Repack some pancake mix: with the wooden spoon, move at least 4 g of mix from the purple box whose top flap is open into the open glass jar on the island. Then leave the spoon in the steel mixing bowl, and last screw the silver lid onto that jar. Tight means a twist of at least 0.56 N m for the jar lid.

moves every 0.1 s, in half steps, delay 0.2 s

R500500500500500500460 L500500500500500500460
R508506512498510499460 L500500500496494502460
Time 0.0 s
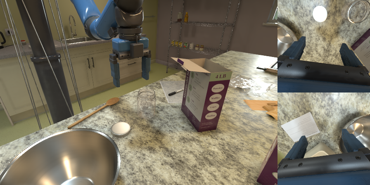C528 R403551309500600500586500551094e365517375 L497549364500600500586500551094e458516429

R520518530494524495460 L498498499491484508460
R531530550494536492500 L497498500487472512500
R540534565492542491460 L497498503481464516460
R543536576494542492463 L498500506479462519460
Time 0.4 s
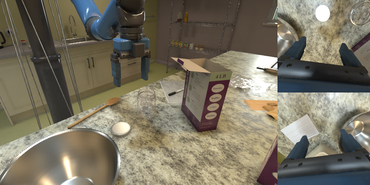C528 R406554313502600497592499540080e365520378 L496549363496600495581506558084e459517430

R544538581497536495500 L496498507480460520473
R543538583500530497500 L497498513482458521500
R541538582501524498500 L497500519482460524500
R541538582503520500500 L498500524484460526500
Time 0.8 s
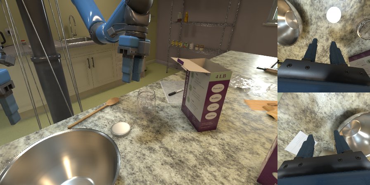C528 R416562330505600492599495511049e365531391 L496549365486597478558526577035e460522437

R540538583503516500500 L500498528485460527500
R540538583503512500500 L500496537484460528500
R541536584503510503500 L501496545486460530500
R540536586503512503500 L502496551487460531500
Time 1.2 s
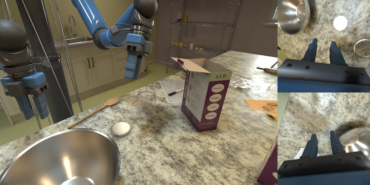C528 R425571349505600492600495496036e366538403 L496549370477589460524545586035e461530446

R539536585503512500500 L502496557487460531500
R540536583503514500500 L500496562489462532500
R539536585503516500500 L501494567490464533500
R540536586504518498500 L503494571489464535500
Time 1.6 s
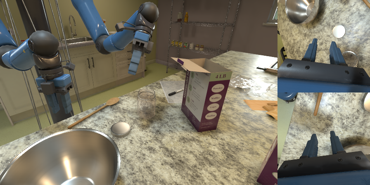C528 R435579368503600494599496487036e368541412 L496548383473578443485555582035e459539460

R541536584504522498500 L502494575489464535500
R541534584504526498500 L501492579490464536500
R541536584504530498500 L501492579489464538500
R538534582504534501500 L503492581489466538500
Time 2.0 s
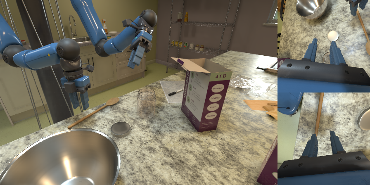C528 R444588387502600496596497471036e370542420 L497546399472565429449552568035e454546474

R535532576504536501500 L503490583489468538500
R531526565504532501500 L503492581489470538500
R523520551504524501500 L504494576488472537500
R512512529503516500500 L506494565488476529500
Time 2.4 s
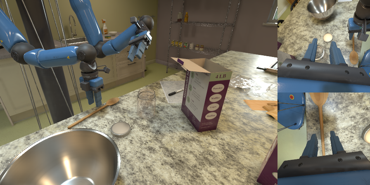C528 R453595404501600498585498447036e374541426 L497544418475550417420537547035e445551486

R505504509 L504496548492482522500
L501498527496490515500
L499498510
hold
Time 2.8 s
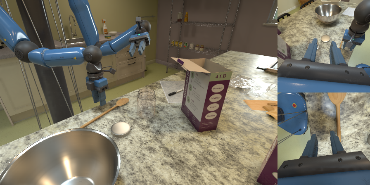C528 R455598410500600500579500439036e377539428 L498543431480539410407522530035e438553492

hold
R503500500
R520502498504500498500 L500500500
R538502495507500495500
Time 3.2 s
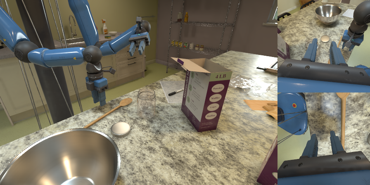C528 R455598410500600500579500439036e377539428 L498543431480538410407521529035e438553492

R555504491508502494500
R563508490509502492492
R555514491509500492500
R539520494508500494500
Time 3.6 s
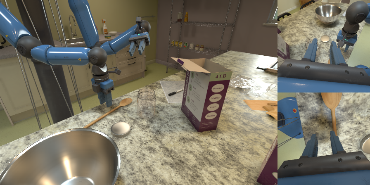C528 R465599408504600505579500439036e384534425 L498543431480538410407521529035e438553492

R521524497
R506524500
R499518502
R499512502
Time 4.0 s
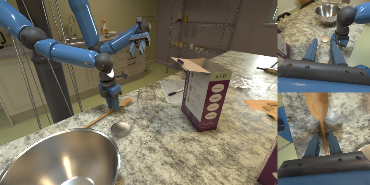C528 R472604407507599510579500438028e393524422 L499543431480538410407521529035e438553492

R500506500
hold
hold
R500500500500500500472
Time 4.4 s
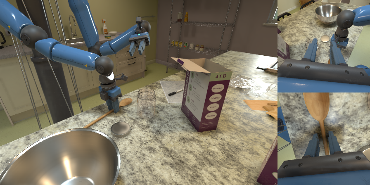C528 R472606407507599510579500439028e394523421 L498543431480538410407521529035e438553492

hold
hold
hold
hold
hold
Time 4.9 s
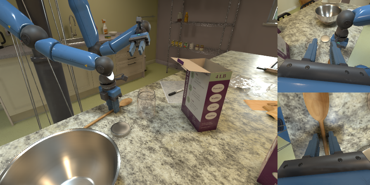C528 R472606407507599509579500439028e394523421 L498543431480538410407521529035e438553492

hold
hold
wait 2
R500484497500496500500
R501468496498490499500
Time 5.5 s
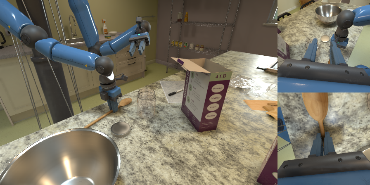C528 R472606407507599509579500439010e394523421 L498543431480538410407521529035e438553492

R505456488497476497500
R510452482495460496500
R519448477493442496500
R526448475491428495500
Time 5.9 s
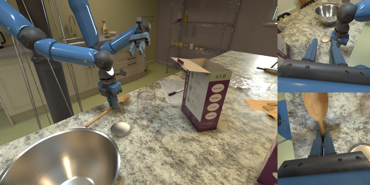C528 R473599405508599509587498450010e393525421 L498543431480538410407521529035e438553492

R531446479491422495500
R533444486490420497500
R535442493488420498500
R534442500487420497500
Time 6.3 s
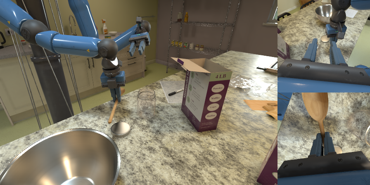C528 R479587400507600506600493504010e398518419 L499543431480538410407521529035e438553492

R530444507487420497500
R528448510487420500500
R525452513487420500500
R522456514486418501500
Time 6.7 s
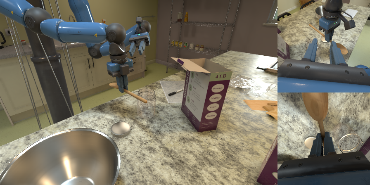C528 R486575401507600501579495562010e405507419 L498543431480538410407521529035e438553492

R521462515486418501500
R520464517485418503500
R516470516486418504500
R513474516485418506500
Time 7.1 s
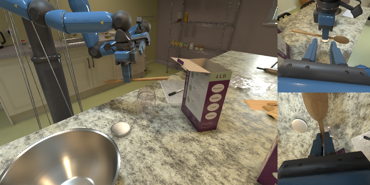C528 R491566404507600494527504596010e409501422 L499543431480538410407521529035e438553492

R510476513485418506500
R507478511485420506500
R504480508485420506500
R500482506485420506500
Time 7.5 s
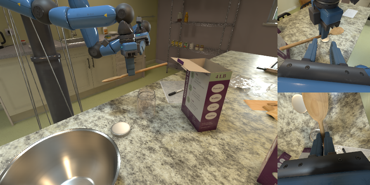C528 R494560407509599487464515592010e410499426 L499543431480538410407521529035e438553492

R497482503485422506500
R493484502486428507500
R493486499491442505500
R495490496493460502500
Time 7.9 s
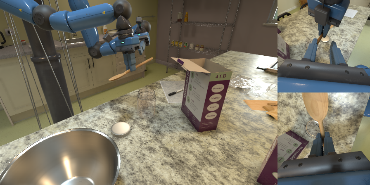C528 R494556408514598483418521553010e408505429 L499543431480538410407521529035e438553492

R497496497496478502500
hold
hold
L503514497500500500492
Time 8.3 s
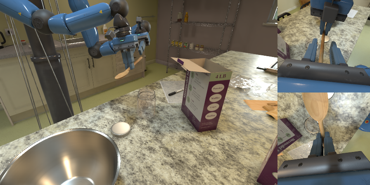C528 R493554408516597482407521529010e406509429 L498543431480538410407521529035e438553492

L504528493
L502534491
L502532491
L502524494
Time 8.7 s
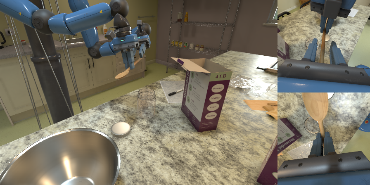C528 R493554408516597482407521529010e406509429 L499547430480538410407521529035e437554492

L501514496
L500506500
hold
L500500500
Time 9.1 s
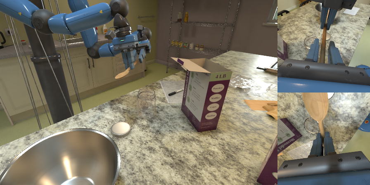C528 R493554408516597482407521529010e406509429 L500552429480538410407521530027e436554492

L500500500500500500472
hold
hold
hold
hold
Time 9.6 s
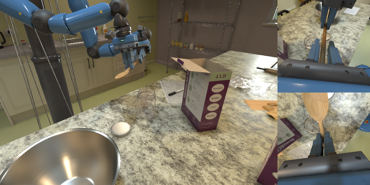C528 R493554408516597482407521529010e406509429 L500552429480538410407521529018e436554492

hold
hold
hold
R500498500500500500540
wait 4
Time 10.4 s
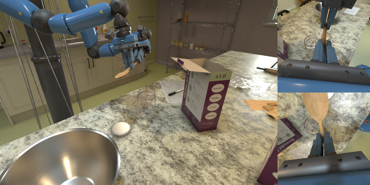C528 R493554408516597482407521529010e406509429 L500552429480538410407521529011e436554492

hold
hold
hold
hold
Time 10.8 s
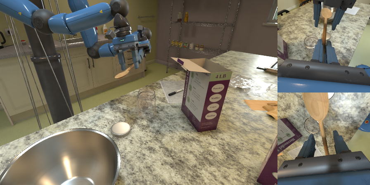C528 R493554408516597482407521529050e406509429 L500552429480538410407521529011e436554492

hold
R497492500
R493478502498498499500
R489468501492494494540
R487466500485490487540
R484472497477484481540 L507490501500496500500
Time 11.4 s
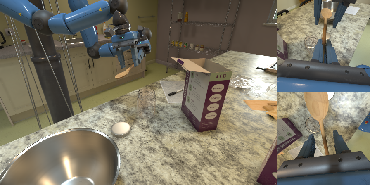C528 R493551408517597481407522528050e405510429 L500552429480538410407521529011e436554492

R478482495472478474540 L521476502500490500500
R467494493468476470540 L539462504500484500500
R452504491463474469532 L553448503498480499500
R442516488461470472500 L558440502498476499500
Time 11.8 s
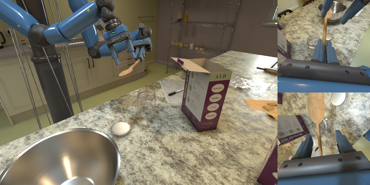C528 R489545407536587468409541509070e396523432 L503549429485538409405521525011e437554492

R436530483458468475500 L563434503500476497500
R440546478455464483500 L563432503503476497500
R451562472448460490500 L563432503504474498500
R469574466442460498500 L562438500506472500500
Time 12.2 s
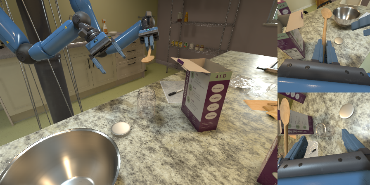C528 R476550404561566456421556474094e371544436 L517535430501539408403522508011e445552491

R485582462438460503500 L562448497507470504500
R502584460437462507500 L562464497510466506500
R514582462438466508500 L562478495515466507500
R516572469448470506500 L560490493516466509500
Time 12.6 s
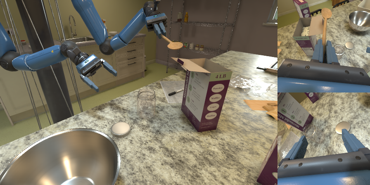C528 R470567397576545453437533430094e349553436 L531523430521544413403520487011e456548490

R514556478461476503500 L556502492516468506500
R510534488475484502500 L548506493514474502500
L535506496512482502500
R500502500 L521504500507488501500
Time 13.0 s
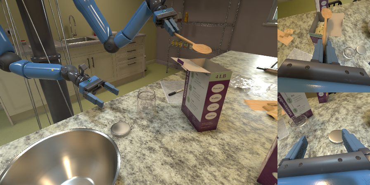C528 R473581390584531456453502412094e346553435 L544522428539556426408519466011e463544485

R499500502
L500498500501500498500
hold
hold
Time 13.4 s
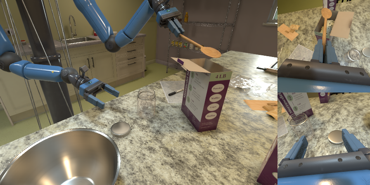C528 R474582390585531456454500411094e347553434 L548522428544559432411520460011e466542482

L503506497510502498500
L505512494519504495500
L505512491527506496500
L509512489533506499500
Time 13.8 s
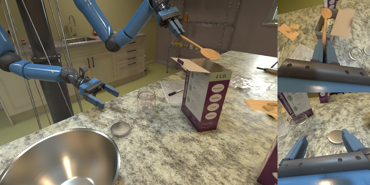C528 R473582390584531456454500411094e347553434 L548523427544562435410523462011e466541481

L512510489534506503500
L515506489535506506500
L514506486532504506500
L514508483528504508500
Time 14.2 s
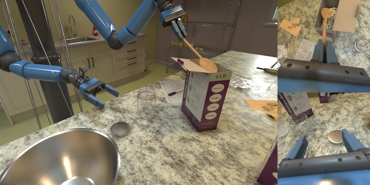C528 R473582390584531456454500411094e347553434 L551526425540577450409531474011e471537475

L512512479522504505500
L509516476513504503500
L506520474506504502500
L506520474504506501500
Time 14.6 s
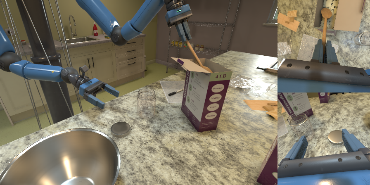C528 R474582390584531456454500411094e347553434 L554529421535587465407531483011e478529468

L505522475502506501500
L505520478499506504500
L506516484498508506500
L505512488496510505500
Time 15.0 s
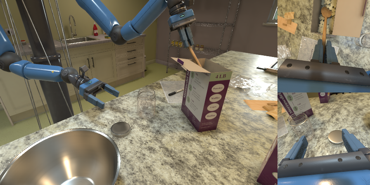C528 R473582390584531456454500411094e347553434 L555533415533588466406530487011e478528465

L505512491495512506500
L503512490494512508500
L502508491495510506500
L502506494496508505500
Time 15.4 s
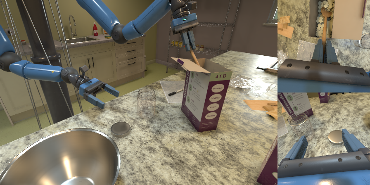C528 R474582390584531456454500411094e347553434 L557536413527588461404526493011e479527465

L501502498493502505500
L497498503491498505500
L496496505491496505500
L498496506488494505500
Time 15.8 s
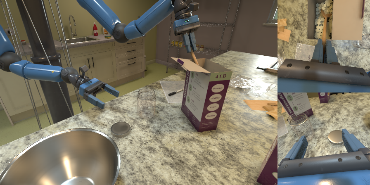C528 R474582390584531456454500411094e347553434 L557537412523587457403523494011e481526466

L498496509488496505500
L497494510487496503500
L497494510489498501500
L498496509487500500500
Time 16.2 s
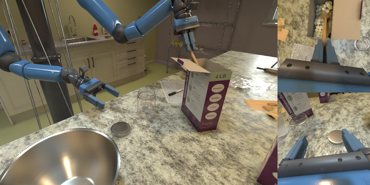C528 R474582390584531456454500411094e347553434 L557537414521584451402518489011e481527468

L498496509488500498500
L497496510488500498500
L495498512487500497500
L495500512487500497500
